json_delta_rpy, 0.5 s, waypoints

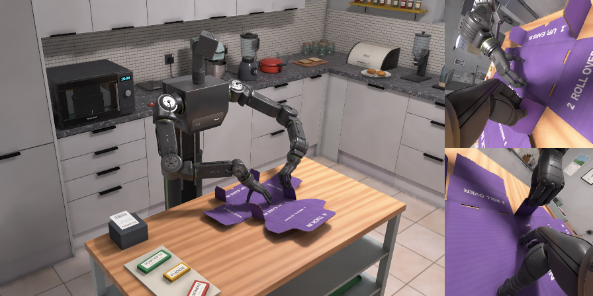R 508 4 14, 1 1 -100, 66 75 2, 81, tips 13 -10 103, 18 89 104, 7 87 106, -10 90 102, -24 88 86. L 560 133 66, 34 -3 -94, 15 99 2, 0, tips 14 -34 104, 18 -44 105, 7 -42 104, -10 -38 101, -23 -40 92. Base. Camera 1777 -1238 1107, -71 57 -42, 62 78 1

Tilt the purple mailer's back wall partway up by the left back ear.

{"right": {"position": {"x": 0.3, "y": -3.2, "z": -10.9}, "rotation": {"roll": -1.8, "pitch": 1.8, "yaw": -1.3}, "thumb": {"thumb_x": 0.5, "thumb_y": -0.1, "thumb_z": 0.2}, "index": {"index_x": 0.1, "index_y": 0.2, "index_z": 0.1}, "middle": {"middle_x": -6.3, "middle_y": 1.2, "middle_z": 1.1}, "ring": {"ring_x": -0.5, "ring_y": -0.1, "ring_z": -0.2}, "little": {"little_x": 0.0, "little_y": 0.2, "little_z": 0.0}}, "left": {"position": {"x": -42.5, "y": 0.3, "z": -39.0}, "rotation": {"roll": -0.5, "pitch": -5.2, "yaw": -0.1}, "thumb": {"thumb_x": 3.5, "thumb_y": -32.5, "thumb_z": -19.8}, "index": {"index_x": -2.2, "index_y": 18.8, "index_z": -10.1}, "middle": {"middle_x": -2.3, "middle_y": 8.5, "middle_z": -4.4}, "ring": {"ring_x": 0.4, "ring_y": 1.4, "ring_z": -0.5}, "little": {"little_x": 0.0, "little_y": -1.3, "little_z": 0.0}}, "base": {"forward": 0.0, "left": -0.1, "turn_left": 0.0}}
